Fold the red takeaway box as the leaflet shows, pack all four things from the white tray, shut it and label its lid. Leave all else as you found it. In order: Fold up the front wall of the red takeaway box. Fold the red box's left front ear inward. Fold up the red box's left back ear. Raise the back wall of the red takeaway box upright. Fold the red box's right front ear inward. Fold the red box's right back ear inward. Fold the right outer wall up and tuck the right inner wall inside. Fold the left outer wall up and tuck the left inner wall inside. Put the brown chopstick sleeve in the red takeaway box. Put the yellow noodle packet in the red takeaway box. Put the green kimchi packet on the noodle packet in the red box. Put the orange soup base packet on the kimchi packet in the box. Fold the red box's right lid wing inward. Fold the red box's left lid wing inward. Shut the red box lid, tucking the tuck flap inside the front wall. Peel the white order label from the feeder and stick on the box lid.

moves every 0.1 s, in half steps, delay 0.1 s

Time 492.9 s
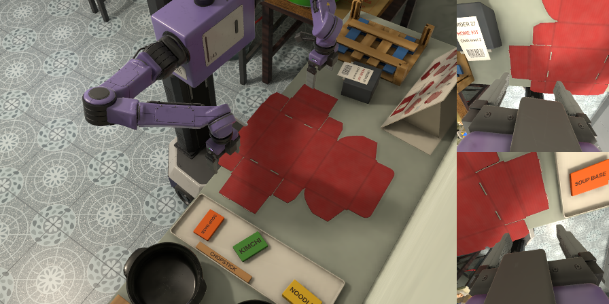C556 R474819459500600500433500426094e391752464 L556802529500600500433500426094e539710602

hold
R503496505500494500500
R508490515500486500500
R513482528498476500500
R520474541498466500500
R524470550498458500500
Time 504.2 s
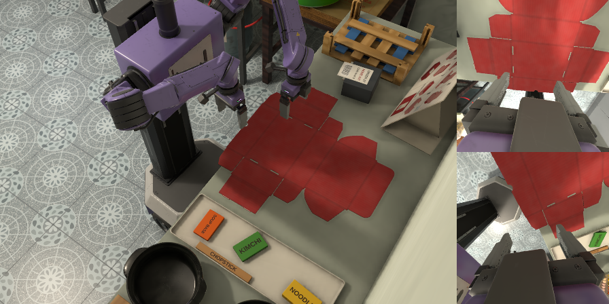C556 R482805492504600495568493427094e423726438 L532802500500600500438500422094e511710572

B500500545
L500500498 B500500539
B500500533
B500500527
B500500522
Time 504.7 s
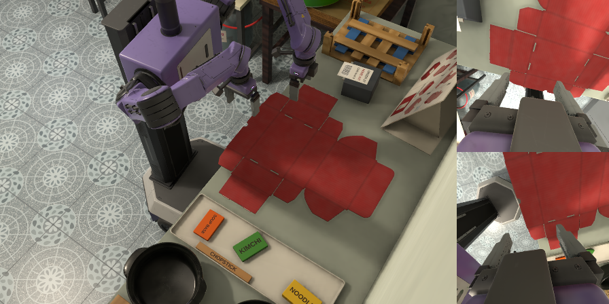C556 R491805502505600496579493439094e441726439 L539802518500600500451500413094e506710586

R498500499 B500500516
L500500498 B500500509
hold
hold
hold
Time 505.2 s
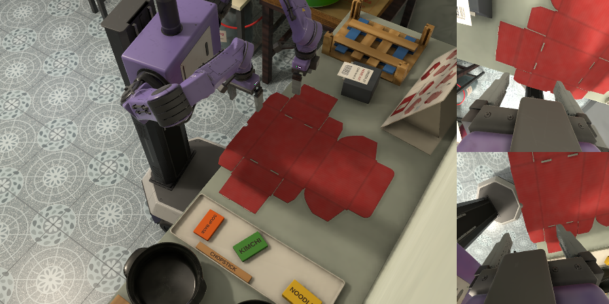C556 R493805506505600496582493443094e446726440 L540802524500600500456500410094e504710590

hold
hold
R509518512 L499504496498508500486
R520538526 L500508492498518499500
R533566544 L499516488496530499500
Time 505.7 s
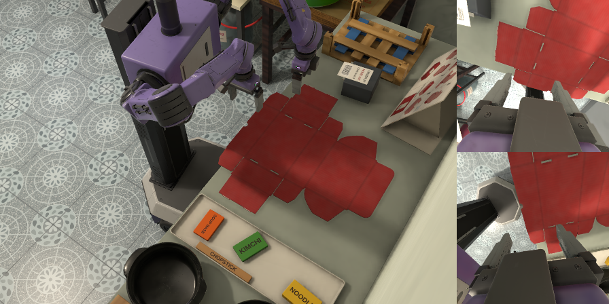C556 R493806506505600496582493443094e447726440 L540802523500600499454499411080e504710590

R544582556e584530552 L501522485496538499500
R547596561e591542557 L500524482494542499500
R544600557e585548556 L499522480494544499500
R532596542501498498500e569546548 L497522480494544499500
R523586528e551542533 L497524480493544497500
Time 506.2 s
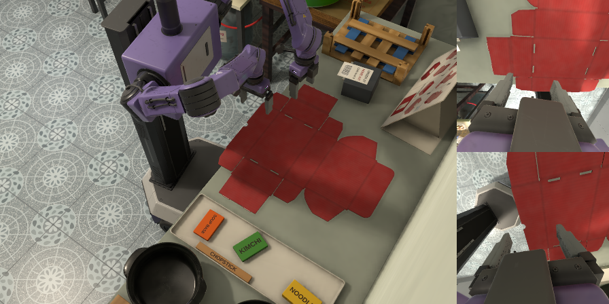C556 R502825518505600495582493443094e464732452 L540806519500600496430497429080e509713590

R511568514e534536521 L497524480493544497500
R507552504 L497524480493546497500
R502534501 L497522480494546499500
R502520500 L497522480494544499500
L497522480494544499500
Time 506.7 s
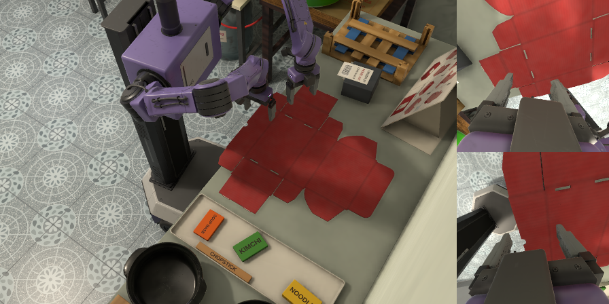C556 R504838520506600496582493443094e472739457 L539812515499600491410495457080e516718591

L497524480493544497500
L497522480493544497500
L497522480493544497500
L498522482494544499500e531534501
L498524482494544499500e531536501
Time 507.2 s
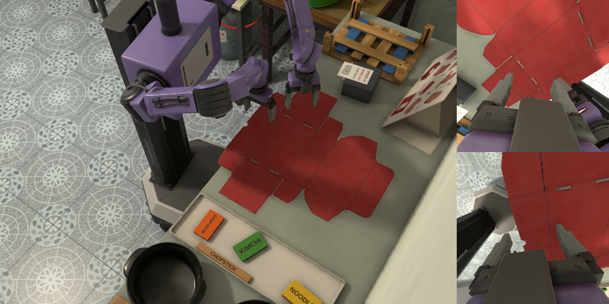C556 R504838520506600496582493443094e472740457 L539817510497599487401495490080e521724591

L498524482494544499500e529536499
L497526480493544497500e526536496
L497526480493544497500
L495528481493544497500
L496534482494544499500
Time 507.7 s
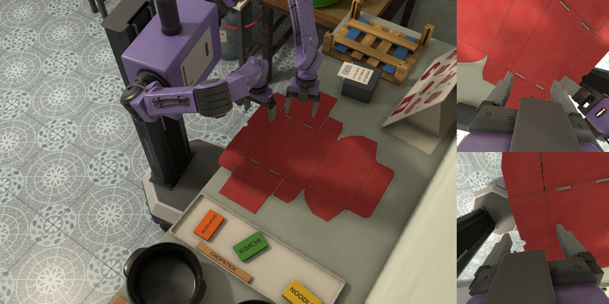C556 R504838520506600496582493443094e472740457 L539822506493599484403497524080e528732590

L498540482494544499500
L498552482494542499500
L496558484493538497500
L497558488496528499500
L499550494498516499500
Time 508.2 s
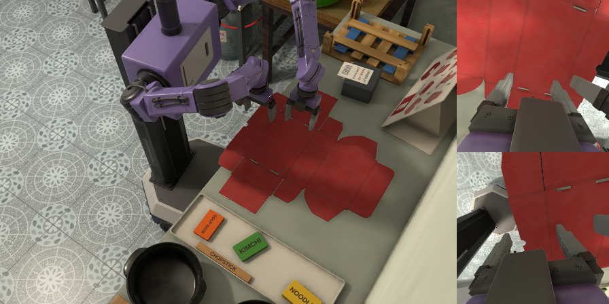C556 R505838520506600496582493443094e472740457 L538833503489598483415499553080e533741587

L499534496
L500520500
hold
L500502500500500500500
hold
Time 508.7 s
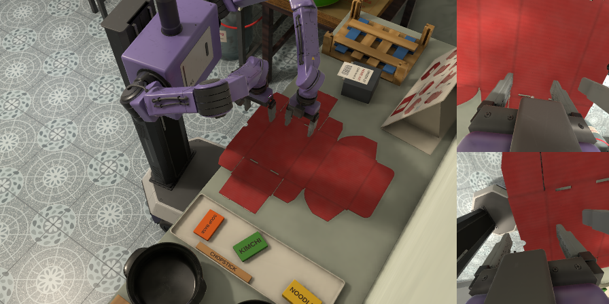C556 R504838520506600496582493443094e472740457 L538839502488598483418500557080e534746585

hold
R501520498 L498518500e506514499
R503540495 L498538500
R503552495 L498550500
R505546497 L500548500
R507530494 L500540500
R510514491e505516495 L500532500
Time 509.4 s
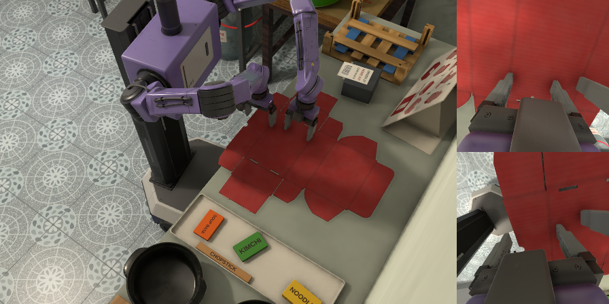C556 R505846520506600496582493443094e474743458 L538846502488598483418500557080e536750583

R514504489e500510492 L499526502
R520502487e500510492
Re499506494
hold
hold
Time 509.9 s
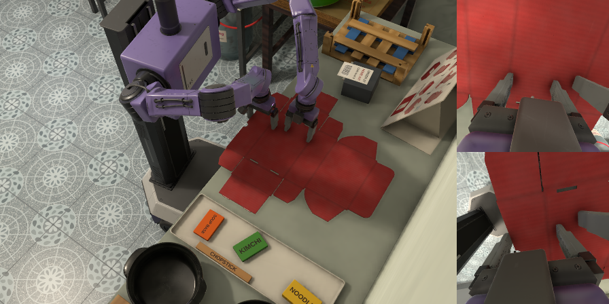C556 R507848518505600496582494443094e475746457 L538847502489598483418500557080e536750582

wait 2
R513500493
R514500491
R516500490
R516500490498502499500
hold
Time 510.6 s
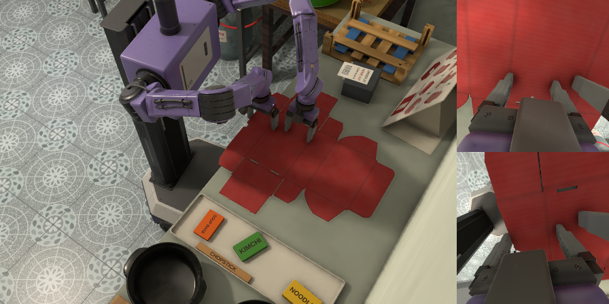C556 R507848518505600497582494443094e475746457 L538847502489598483418500557080e536751582

hold
hold
R515494492
R515486492
R517476492
R518470490
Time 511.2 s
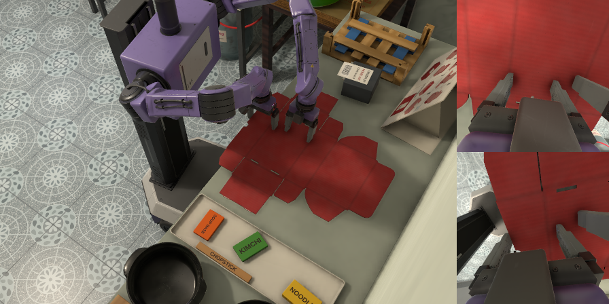C556 R507847518504600497582495443094e475746457 L538847502489598483418500557080e536751582

R520466489
R524464486
R527462483
R525464482e487486487
R500476490e485482489
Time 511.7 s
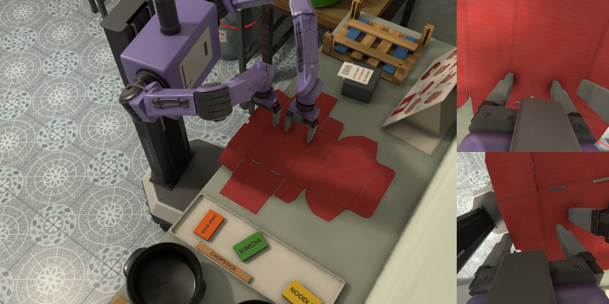C556 R508840517504600496582495443094e472742456 L538847502489598483418500557080e536751582

R470494497e486482493
R445516486e482486486 L497526503
R437536466e481498472
R447546447
R459548440
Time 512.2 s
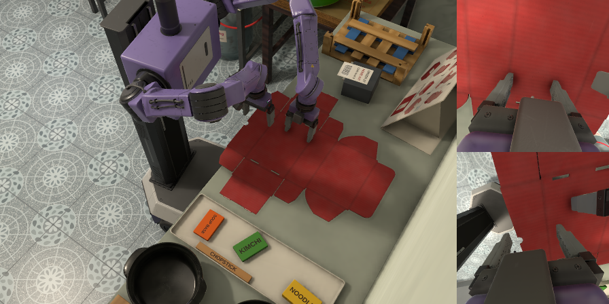C556 R502839514506600496582493443094e469740452 L538847502489598483418500557080e536751582

R479534443
R493518452
R503502469
R509492484
R510480491
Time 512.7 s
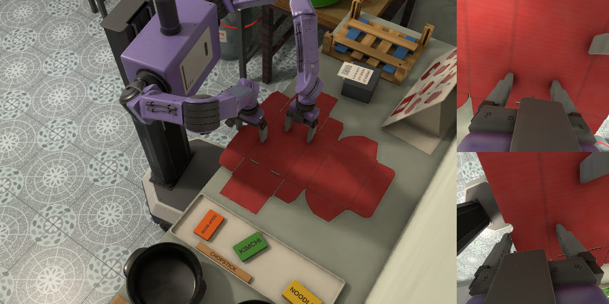C556 R496846503506600496582493443094e465741444 L538847502489598483418500557080e536750582

R514470491
R520462487e480490486
R525460484
R532458478
R537462475500500498500
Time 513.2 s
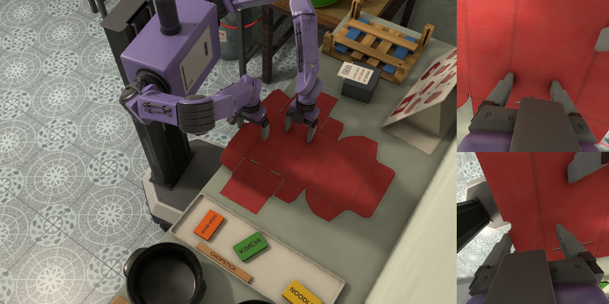C556 R498839501505600496582494443094e461739442 L538847502489598483418500557080e536751582

R541466474
R545472471
R548482468
R551490465
R551500463497502495500e503512493
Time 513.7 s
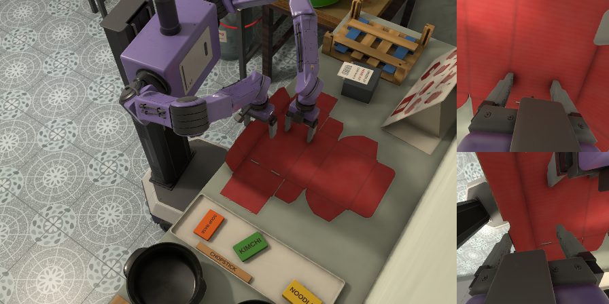C556 R505831497504600497582495443094e458737440 L538847502489598483417500556080e536751582

R548508466
R533522476
R520540487500500502500
R507554496504500509500
R500562502510500516500
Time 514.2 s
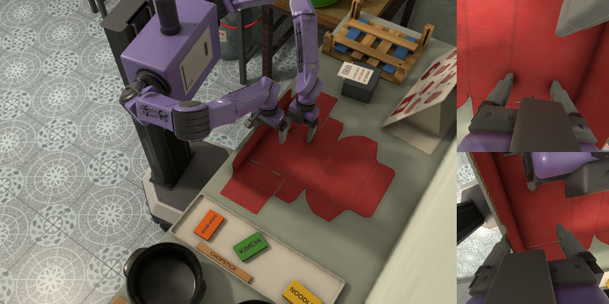C556 R512833492505600496582494443094e459740439 L538847502489598483417500556080e536750582

R495566505512500518500e522554491
R493560506512500518500
R497560503509500512500
R502558500
R503544497
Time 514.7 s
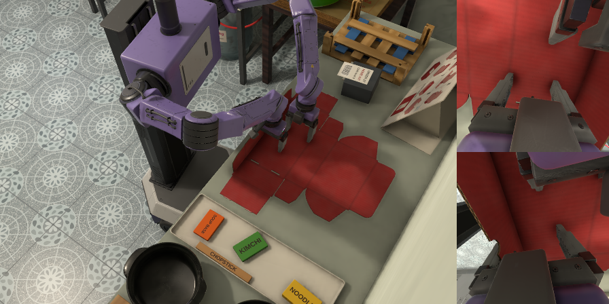C556 R511846493493600504582508443094e464751438 L538847502489598483417500556080e536750582

R503538497
hold
R504534499
hold
hold
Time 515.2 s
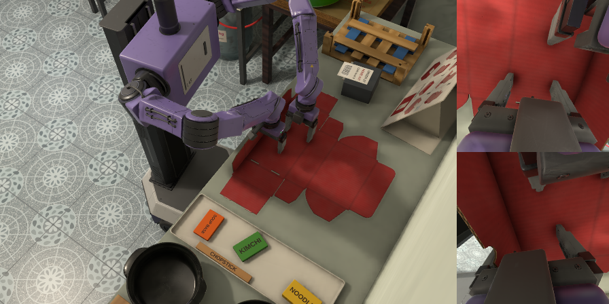C556 R511847493497600502582504443093e465750438 L538847502489598483418501557079e536751582

hold
L499506502
R502532500 L499486504500500502460
L497464513500496502460
R497534503 L499442523499492502460
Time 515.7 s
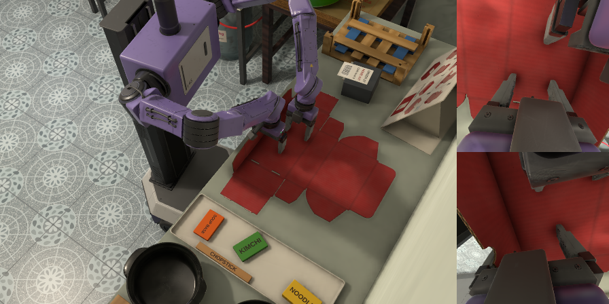C556 R511847493498600501582503443094e465750439 L537846503488598483418500557054e536750583

R495534503 L491430547501484504461e488450564
R493534504 L485426569503478505500e481444585
L479426587503472505500e474442599
R493534504509500512487 L475432596506468507500e465446605
L469452604506466507500
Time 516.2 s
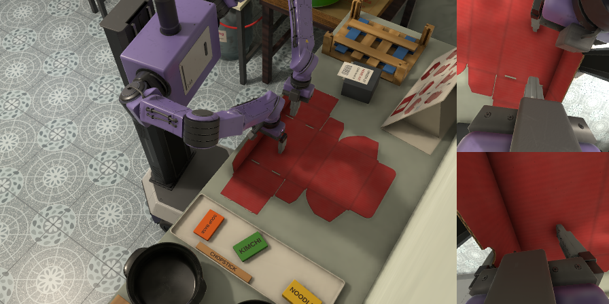C556 R511847493498600501582502443094e465750439 L533830516489598482410498544000e532739597

L466474611506462509500
L466492611506462509500
L470502601506464509500
L479518577506468509500
R489534507508500515507 L491534549506470507500e489508533
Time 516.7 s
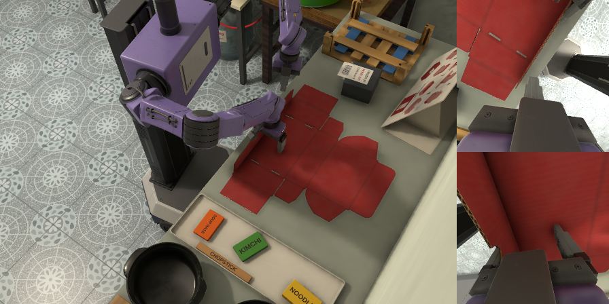C556 R512848492499600501582502443085e464750438 L525825539489598482402492518000e522732620

L505554523506470507500e508510498
L518566506506468507500e520510473
L533556492506468507500e524508462
L545538483506468507500e522506460
L554518467506464507500e520502454
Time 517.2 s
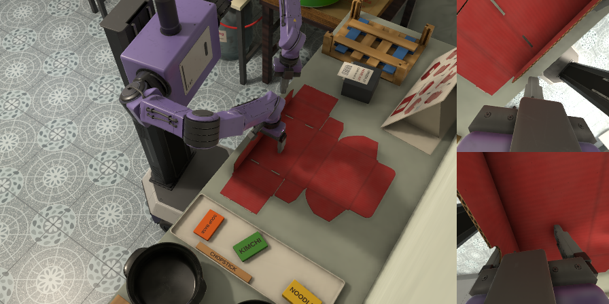C556 R512848493499600501582502443085e465750439 L527835543488598483401487494000e523734621

L557508454506460507500
L550504443506458507500
L538502436504456507500
L521502423503456505500
L502504413501456506500
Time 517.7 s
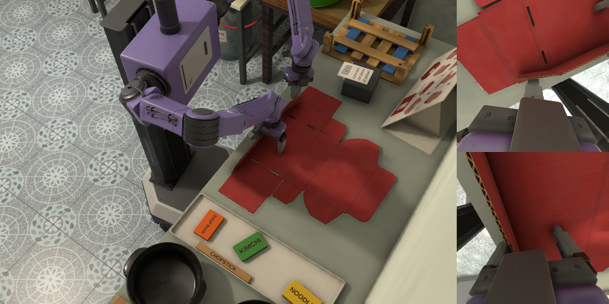C556 R512847492499600500580501440084e465749439 L537836535488598484408483464000e527733609

L486504415501456506500
L478504425501456506500
L471506437501454506500e485484436
R509502496500500500510 L512504509500508500500e503504514
R511500495502502500500
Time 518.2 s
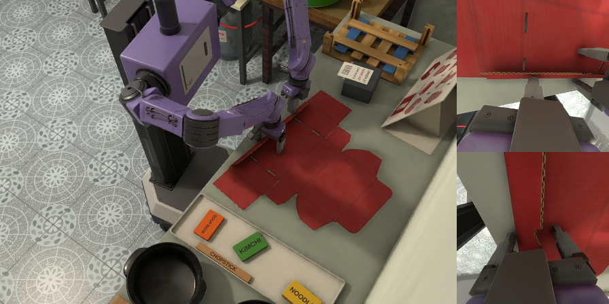C556 R511847492498600501581502441082e465749439 L532837520489598484426481436000e526729592

R509500496
R503500503503500503491
hold
hold
hold
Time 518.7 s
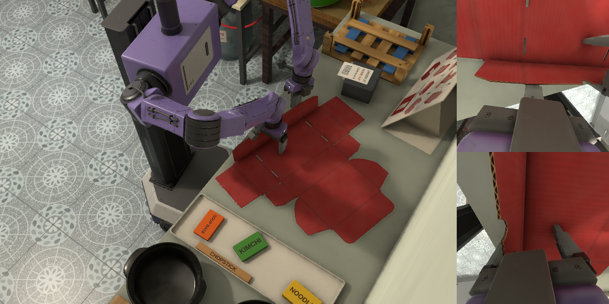C556 R513847492499600501580501440083e465749439 L535836524488598484418481446000e527731597

L500502502
R500500500502500501509 L500500502
L497480503502500501500
R500502498505500503500 L495456505506500501500
R501504498505500503500 L495436505509500502500
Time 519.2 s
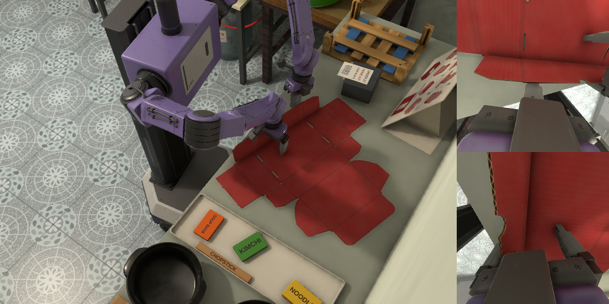C556 R513847492499600502580502440092e464749438 L535834524487598485418481446000e526730597

R501504498507500504495 L498434500511500502500
R503506497508500506500 L512450481511500502500
R503506497510500508497 L527472459513500501500
R503508497 L537492440515500501500
L542508435515502501500
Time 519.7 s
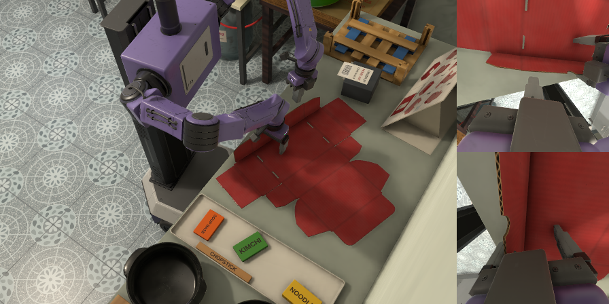C556 R513847491496600506580507440084e464751437 L537823521487599493418485444000e523725595

L533530447512502499500e516536428
L523554466508502500500
L511584485508500498500
L503604497508500498500
L497598505
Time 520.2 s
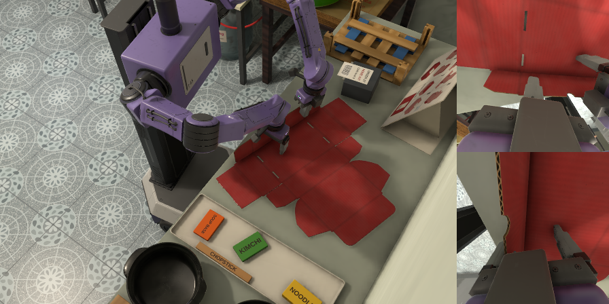C556 R514847491495600507580508440084e464751437 L543833513486599501418489444000e527733580

L493578512
R498510500 L487546515
R494510501503498503500 L482522519
R488510503503496503500 L472510521
R484510504501496504500 L468502520498500500500e498486517
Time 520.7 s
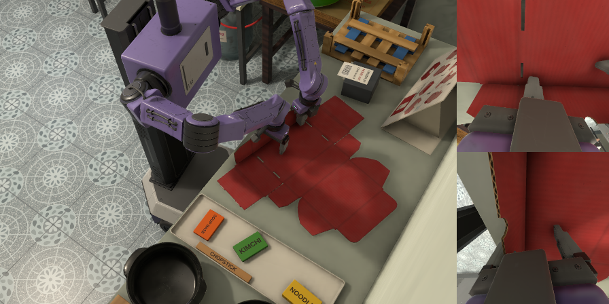C556 R513847491495600507580508441084e463751437 L540846515487599503418491444000e528738575

R481510505501496504500 L461500519
R481510505501496504496 L459500520
R479510505503494505500 L457500520498500500500
R479510505503494505500 L457500520498500500500
R479510505501494506500 L455502519499500502500
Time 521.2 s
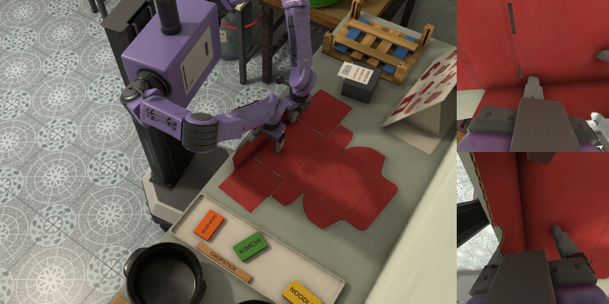C556 R510847492495600506583508444080e463750436 L532846519488599501418490444000e527734578

R481510505501496504496 L455502519499500502500
R481510505501496504500e499510494 L457502516499500502500
R481510505501496506500 L460502515498500500500
R482510504 L464502513498500500500
R488510501501498506496 L470500511498500500500
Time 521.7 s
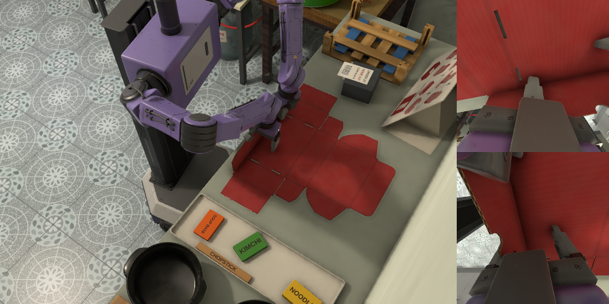C556 R506847494494600505585508448077e462750436 L523846522487599499418489444000e524730579

R492516500 L483492506496504501500e497494515
R494522499 L499482502494506499500e502494526
R498526499 L508474498492510500500
R498532499 L511470495491510498500
L511478493494508499500
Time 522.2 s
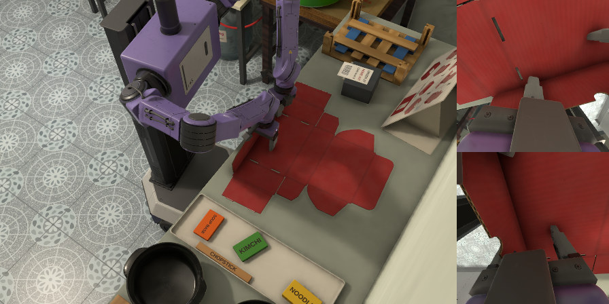C556 R505847494495600504586507449072e462750436 L520843524488599495416487448000e523728582

R496532499
hold
hold
hold
hold
hold
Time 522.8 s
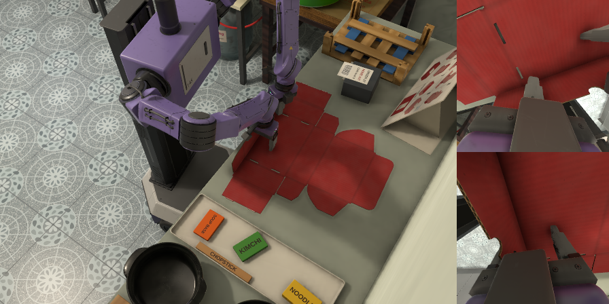C556 R505847494496600503586505449072e462749436 L521840523488599493414486450000e523727585

L507504496
L509504496
L509504496
hold
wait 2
L510480500498506500500
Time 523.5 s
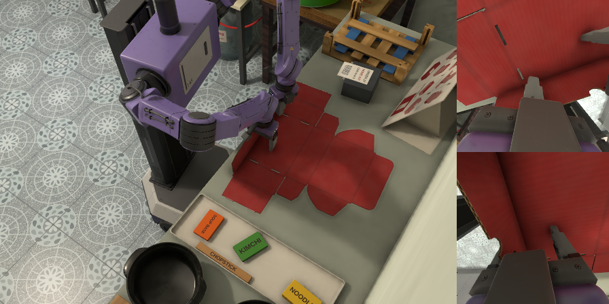C556 R505847494496600503586505449072e462749436 L522841523488599493414486450000e524727585

L514456505494512499500
L519430512489518498500
L519420520489522496500
L513430528489524496500e486490591
L501452541491526498500
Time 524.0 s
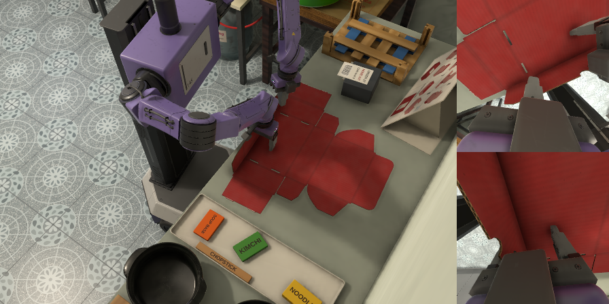C556 R505847494496600503586505449072e462749436 L524828526489599488409486461000e522724596

L488478564491530496500
L479496585490532494500
L476510584491530496500
L481522568493524497500
L493544541498516499500
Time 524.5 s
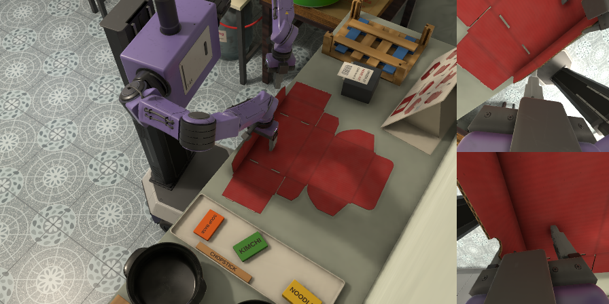C556 R505847494496600503586505449072e462749436 L520824541490598483402487483000e517725618

L506564519e521524501
L519566504
L530556495500494502500
L542534486503486503500
L552518478503476503500
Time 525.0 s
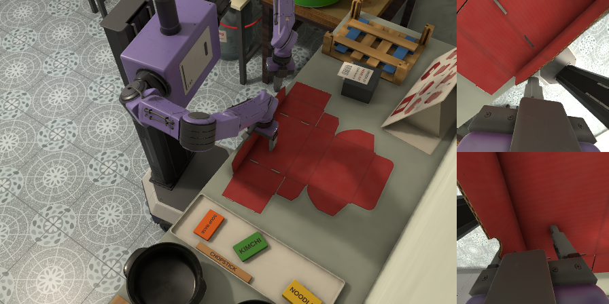C556 R505847494496600503586505449072e462749436 L522836545490598482402487486000e521730621

L556506466503470505500
L553504461503470505500
L538502469503478503500
L521502483500488502500
hold
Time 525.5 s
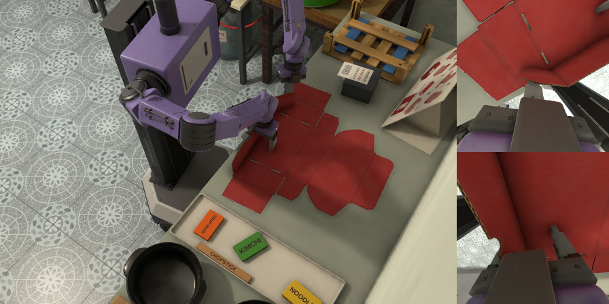C556 R505847494496600503586505449072e462749436 L531837539490598483407485468000e524731613

hold
hold
hold
L509504488500492502500
L515504476503484503500
L517504459503474505500
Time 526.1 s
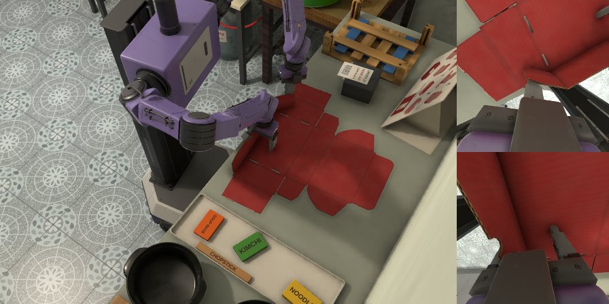C556 R505847494496600503586505449072e462749436 L531837538490598482408484464000e524731612

L514502447504468507500e508496447
L506502437504462507500e506494437
L497502435504460507500
L483504436504460507500
L474504442504460507500
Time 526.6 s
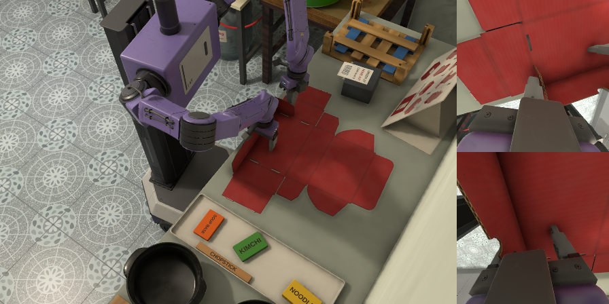C556 R505847494496600503586505449072e462749436 L532837527490598482421481442000e526729600

L466504452504460507500
L460502462504462507500
L452502470504462507500
L450502479504464507500
L464502488503474505500
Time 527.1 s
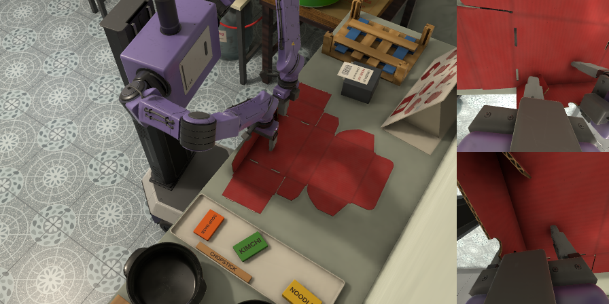C556 R505847494496600503586505449072e462749436 L523837518490598482443480421000e521724587

L482504494
hold
hold
hold
hold
L525502486
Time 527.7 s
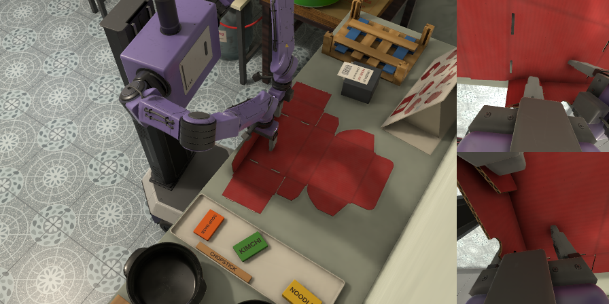C556 R505847494496600503586505449072e462749436 L519837517490598482450480416000e518722583

L549502474e525526500
L581504459
L600504454500498500540
L613506465502498500540
L616506485505498497540
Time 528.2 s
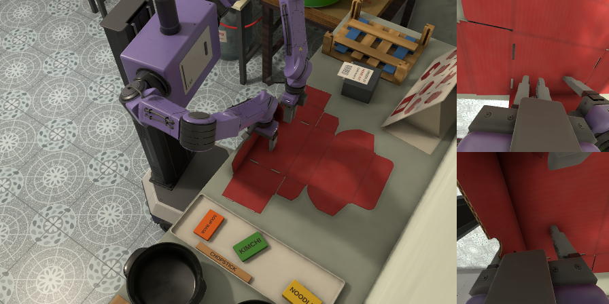C556 R505847494496600503586505449072e462749436 L532837511490598482450480416034e523727582

L622508511509500494520
L625510524511500493500e526538504
L620512532511500493500e524538505
L610518532511500493500e523538501
L586526525509500494500
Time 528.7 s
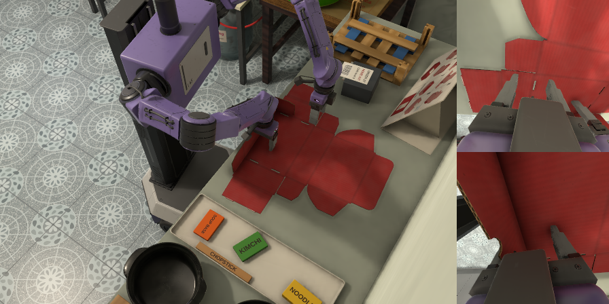C556 R505847494496600503586505449072e462749436 L558838515494599489450487414060e529736582

L559538515507500496500
L532548505
L514552499
L504538491
L499520486
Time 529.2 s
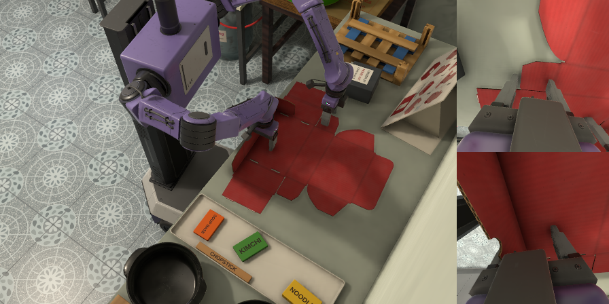C556 R505847494496600503586505449072e462749436 L567846518495600493450492414060e533743580

L496508482
L494504481
L496504484
hold
hold
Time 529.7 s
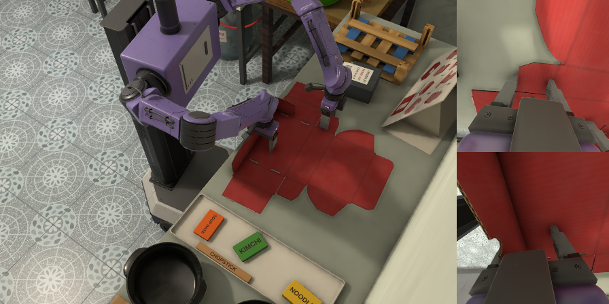C556 R505847494496600503586505449072e462749436 L566847517497600494450493414062e532744577

hold
L499498488
L501492487
L501482487
L499476486
L496470484
